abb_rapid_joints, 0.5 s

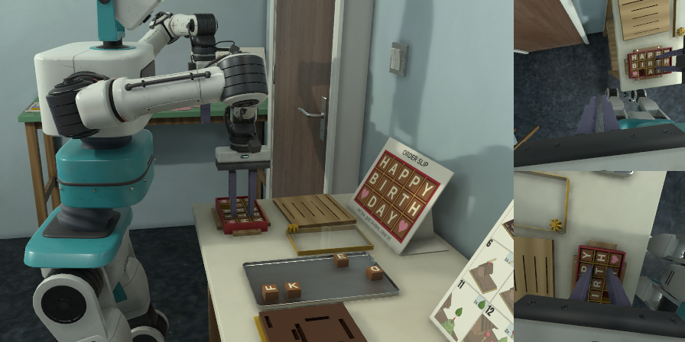R joints 103 8 -113 104 -82 67 -7, 361 11 37, 0 0 -100, -99 -16 0, 33. L joints 146 70 -118 141 -59 93 76, 260 260 218, 0 0 -100, 16 -99 0, 14. Torso joints 379. Base. Camera 335 -1200 562, 5 94 -33, 100 -5 2
T_ROB_R: MoveAbsJ [102.5,8.0,-113.2,104.4,-82.3,66.5,-6.9], vmax, fine, tool0;
T_ROB_R: g_MoveTo 33.3;
T_ROB_L: MoveAbsJ [146.1,70.3,-117.7,140.6,-59.4,93.3,75.9], vmax, fine, tool0;
T_ROB_L: g_MoveTo 13.5;
Set_torso [379.4];
Set_base [0.0,0.0,0.0];

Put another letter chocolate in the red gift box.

T_ROB_R: MoveAbsJ [104.0,11.2,-112.0,104.4,-80.4,68.4,-10.5], vmax, fine, tool0;
T_ROB_L: MoveAbsJ [146.0,70.1,-117.7,140.6,-59.3,93.3,75.9], vmax, fine, tool0;
Set_base [0.1,0.0,0.0];
